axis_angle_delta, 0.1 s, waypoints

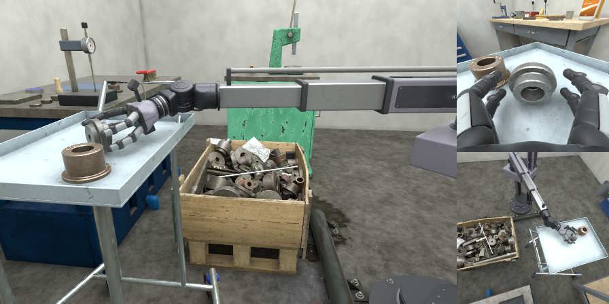R 555 956 659, -9 97 -24, 100 9 0, 100, tips 19 -58 147, 18 58 147, -18 58 147, -18 -58 147. Camera -153 1117 868, 74 -57 -36, -61 -79 -1

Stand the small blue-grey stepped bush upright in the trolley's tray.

position: 0.0 0.0 0.0; rotation: -0.77 0.61 0.19 0.2; gripper: 8.7; thumb: 0.0 0.6 0.0; index: 0.0 -0.7 0.0; middle: 0.0 -0.8 0.0; ring: 0.0 0.8 0.0
